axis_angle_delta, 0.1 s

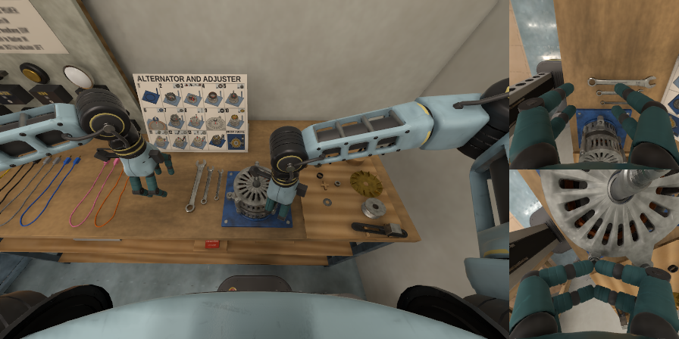R 336 -76 112, -4 -8 -100, 89 -46 0, 1, tips 19 -8 108, 19 9 108, -19 5 107, -19 -6 107. L 379 260 164, 1 0 -100, 100 0 1, 55, tips 19 35 132, 19 -36 131, -19 -35 131, -19 35 131. Base. Head 0 54. Camera 126 2 577, 58 0 -81, 0 -100 0

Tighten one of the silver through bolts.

right position: -0.8 0.7 -0.1; rotation: 0.00 0.00 -1.00 34.0; gripper: 0.0; thumb: 0.0 0.5 -0.3; index: 0.0 -0.9 -0.6; middle: 0.0 -0.7 -0.5; ring: 0.0 0.7 -0.5
left position: 0.0 0.0 0.0; rotation: 1.00 -0.05 0.03 0.1; gripper: 5.5; thumb: 0.0 0.1 0.0; index: 0.0 0.0 0.0; middle: 0.0 0.0 0.0; ring: 0.0 0.0 0.0
base: 0.0 0.0 0.0
head: -0.1 0.0
